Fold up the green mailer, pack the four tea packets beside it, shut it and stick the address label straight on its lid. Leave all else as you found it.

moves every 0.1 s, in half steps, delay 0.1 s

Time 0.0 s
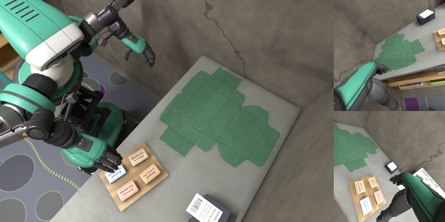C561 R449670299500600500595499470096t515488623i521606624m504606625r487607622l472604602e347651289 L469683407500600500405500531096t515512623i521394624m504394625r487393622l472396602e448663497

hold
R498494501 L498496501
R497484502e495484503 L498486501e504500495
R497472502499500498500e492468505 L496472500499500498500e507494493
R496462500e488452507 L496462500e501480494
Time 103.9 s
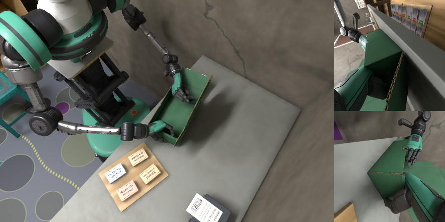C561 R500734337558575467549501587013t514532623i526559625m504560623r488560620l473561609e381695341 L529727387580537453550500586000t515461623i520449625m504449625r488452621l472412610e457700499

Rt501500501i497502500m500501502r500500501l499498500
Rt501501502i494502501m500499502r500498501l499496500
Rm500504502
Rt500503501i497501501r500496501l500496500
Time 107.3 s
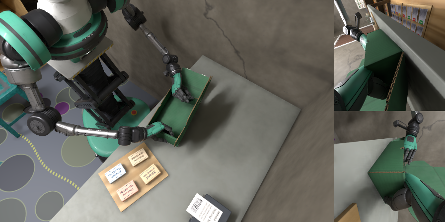C561 R500734337562573471549493587005t516536624i521555624m505556623r487557621l470558609e379695341 L529727387580537453551500586000t515461623i521449625m504450625r488452621l472412610e458700499

R499538516472498483500
R498540514471498482500t504535482r500497499l501498500
Rr500497499l500499500
hold
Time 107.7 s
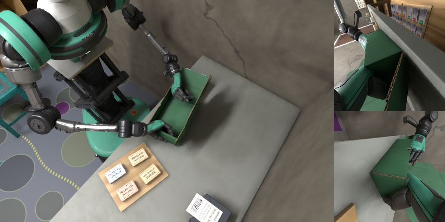C561 R500734337562567459551505586004t517535624i520554623m505555623r488555621l473557609e378697343 L529726387580537453550500586000t515461623i521449625m504450625r488452621l472412610e457700498

Rl500499500
hold
hold
R498532511495494486500t502529487i500492497m500498499l500501500
R498524511498494491500t501520493i500495499m500499500r500499500
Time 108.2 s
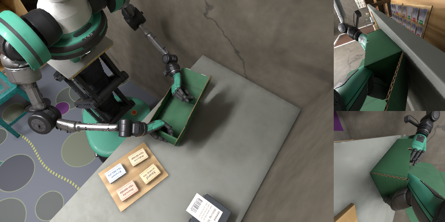C561 R500734337562567459551505586004t517535624i520554623m504555623r488555621l473556609e378697343 L529727387580537453550500586000t515461623i521449625m504450625r488452621l472412610e457700498

R500516510501494492500t501507498i500498499m500499500l500501500
R500508510504496495500t501500500i500500499m500501500r500501500
R500500507506496498500t502500500i500502500r500502500
R501492504507498502500t502503499i500501500m500501500r500501500l500499500
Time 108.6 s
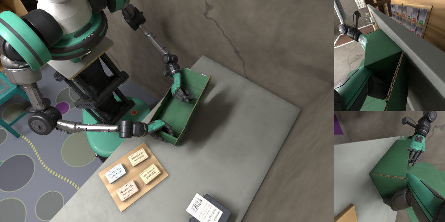C561 R500734338560571463550504587007t515532625i520554623m504555623r488555621l473557609e379696342 L529727387580537453550500586000t515461623i521449625m504450625r488452621l472412610e457700499

R501488502505500504500t502503499m500501500r500501500l500501500
R503488500504500502500t501501499i500503500m500504500r500504500l500504500
Rt501501498i500504500
hold
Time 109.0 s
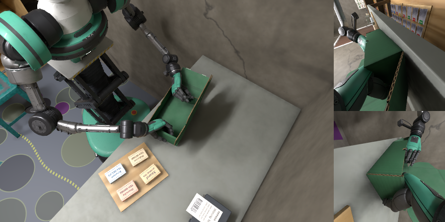C561 R500732339558574467549501587013t516529625i520557623m504557623r488557621l473558609e380695341 L529727387580537453551500586000t515461623i521449625m504450625r488452621l472412610e457700499

Rt499505499i501506502m500501502r500499501l499498500
Rt499502500i501506502m500499502r500497501l499496500
Rr500496501
Rt500514496i500495499m500499499r500501500l500503500
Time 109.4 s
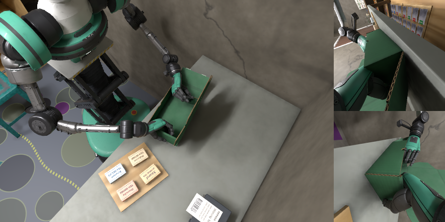C561 R500732339558574467549500587019t517528625i521564625m504561625r488558622l473558609e380695341 L529727387580536452551500586000t515461623i521449625m504450625r488452621l472412610e458699499

Rt501528490i499487496m500496497
Rt503537483i499482493m500492495
R502500503503500500500t504533485i499486495m500492496r500498499
R502498506504498499500t504527487i500489496m500491496r500495498l500499500
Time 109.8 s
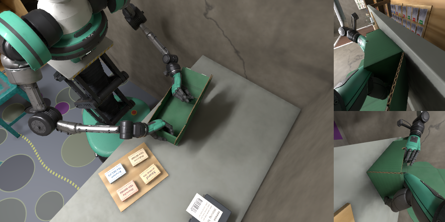C561 R499732338558574466549501587005t516538622i520557623m504558623r488559622l473561609e380695341 L529727387580536452551500586000t515461623i522449625m504450625r488452621l472412610e458699499

R502498506508498497500 Lt498475488i497524486m501507496
R504496505518500491500t504527487
R502494503526500485500
R501492502531500481500t505529486i499491496l500499500
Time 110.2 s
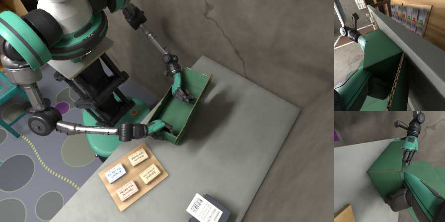C561 R499732338560575471549494587004t515537623i521556623m504557623r487558621l473560609e379695341 L529727387580536452551500586000t515462623i521449625m504450625r488453621l472412610e458699499

R501492502533500480500t505529486r501495498l500497499
R502490499534500479500i499493497m501492496
R502490499532500479500t507531485i500495498
R502492499521500484500i500496499m501493497l498493499
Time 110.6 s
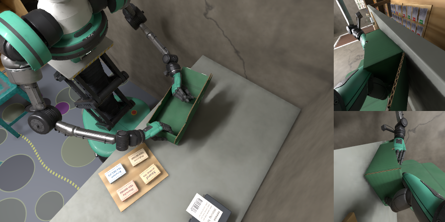C561 R499731338568572487547470583005t513535623i520553622m504557623r487561622l474566610e378697344 L529726387580536452551500586000t515462623i521449625m504450625r488453621l472412610e458699499

Ri500497499
Rt509532485
Rm500493496l497490498
Rt510532485i500498499l496490498
Lt499475489m501506497
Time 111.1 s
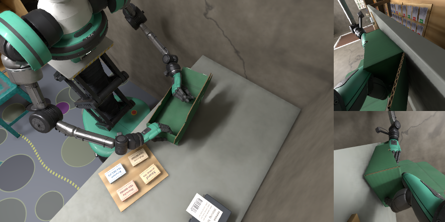C561 R499731338571570492545463581006t513535623i521553623m505557624r488562623l474569610e378698345 L529726387581535452551500586000t515462623i521450625m504450625r488453621l472412610e458699499

hold
Rt511532485l496490499
R504492502505502494500r501491496l495490499 Lm499504498
R505498506496502498500
R504504509484502502500t511532485l495489498
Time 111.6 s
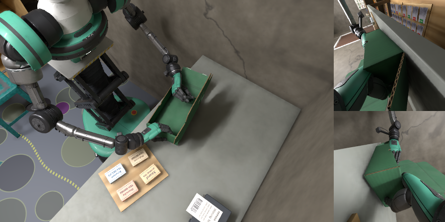C561 R499731338571570492545464581006t513535623i521554623m505557624r488562623l474569610e378698345 L529726387581535452551500586000t515462623i521450625m505450625r488453621l472412610e458699499

R504508512476502505500t511532485m500492496r500492497 Lm501506496
R505510514473502508500l495491498
R505512514472504506500t509530485i499496498m500492495l496494499 L496506498
R504520515472504503500l497497500 Lm500504498
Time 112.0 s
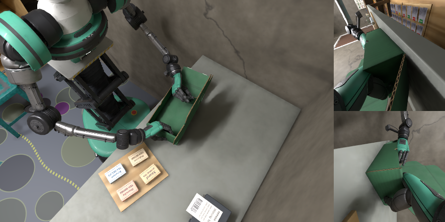C561 R499733339566572480547481586005t516536623i521555623m505557624r488559622l472562609e378696342 L529726387581535452551500586000t515462623i521450625m505450625r488453621l472412610e458699499

R501524514475502497500
R500530513477500493500t503531485i500491496m500496498l502500500
R498536514476500491500l503500500
R498540514476500488500
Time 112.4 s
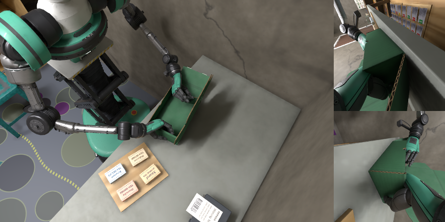C561 R500733339564568466549498587004t518536623i520555623m504556623r488557621l470559609e377696342 L529727387580536453551500586000t515462623i521450625m505450625r488453621l472412610e458699499

R497542512482498489500l501499500
Rl500498500
R497542510 Lt500474488
Rl500500499
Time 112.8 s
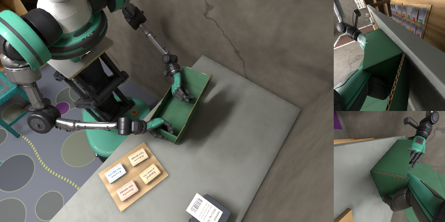C561 R500733339564565459550505586004t517536623i521555622m504556623r488555620l473559609e377697344 L529727387581536453551500586000t515462623i521450625m505450625r488453621l472412610e458699499

Rl500501500
hold
R498540511l500499500
R502530513501494494500l500499500
R506520518507492502500
R511508522511492504500r500499500
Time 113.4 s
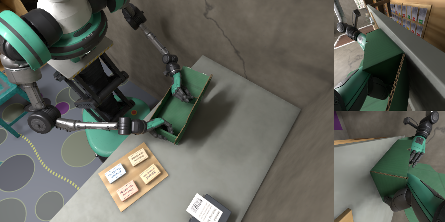C561 R500733339562567460550505586004t516536623i521554622m504555622r488555620l473558609e378697344 L529727387581536453551500586000t515462623i521450625m505450625r488453621l472412610e458699499

R517498525513492508500t504531485i500493497l500501500
R514496522510494507500t503529487i500494498m500498500
R512498519t502521492i500495498m500499500
R508498517t500508498i499498499l500499500 Lt500472488i498522488r500501499
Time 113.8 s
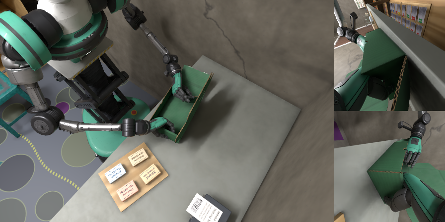C561 R501733341558574468547502588004t516535623i521554622m504555622r488555620l473559609e382696342 L530727388581535453550500587000t515464624i521450625m505451624r488454620l472412610e458699499

Rt499500500i499500500m500500499r500501500l500499500
R506500515t499501499i500502500m500502500l500501500
R506502511t499506498i500501500m500501500r500501500l500501500 Li498522487m499502498r499500500
Rt499508498m500501501r500501500
